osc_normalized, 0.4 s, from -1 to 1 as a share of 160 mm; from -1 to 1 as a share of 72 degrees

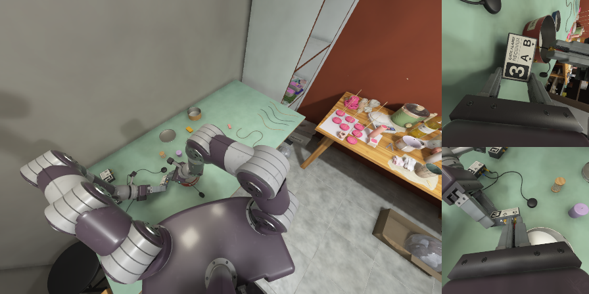R 387 158 99, 32 65 -69, 91 -42 3, 8. L 345 232 50, 12 -74 -66, -30 -67 68, 54. Base. Camera 12 -16 842, 54 -15 -83, -26 -97 0

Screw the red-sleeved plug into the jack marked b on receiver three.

[0.006, 0.011, 0.036, -0.003, -0.004, 0.006, 1.00, 0.000, 0.000, 0.000, 0.000, 0.000, 0.000, 0.05, 0.000, 0.000, 0.000]
